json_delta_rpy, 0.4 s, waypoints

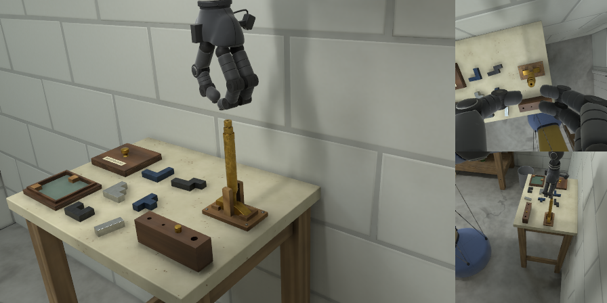R 852 -47 251, 1 0 -100, -36 -93 -1, 28, tips 0 -27 159, 15 24 160, -15 24 160. Camera 188 -532 509, 74 54 -40, 56 -83 -7

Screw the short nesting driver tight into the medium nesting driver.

{"arm": {"position": {"x": 2.3, "y": -5.5, "z": -17.3}, "rotation": {"roll": -0.2, "pitch": -0.2, "yaw": 46.0}, "thumb": {"thumb_x": 0.0, "thumb_y": 0.0, "thumb_z": 0.7}, "index": {"index_x": 0.0, "index_y": -0.5, "index_z": -0.4}, "middle": {"middle_x": 0.0, "middle_y": -0.1, "middle_z": 0.0}}}
